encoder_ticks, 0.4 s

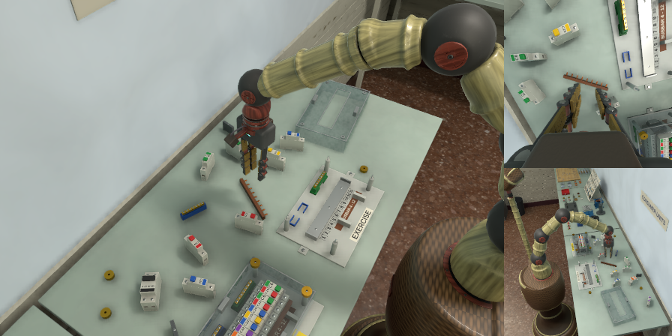R joints 7 18 24 85 -1 53 108, 638 -81 136, 0 -1 -100, -91 42 0, 32. Torso joints 243. Base. Camera 390 632 975, 23 -63 -74, -94 -34 0
2133,2257,2320,3010,2041,2650,3274,32,243,0,0,2048

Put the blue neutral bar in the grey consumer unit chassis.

2057,2411,2259,2831,2047,2732,3435,32,243,0,0,2048
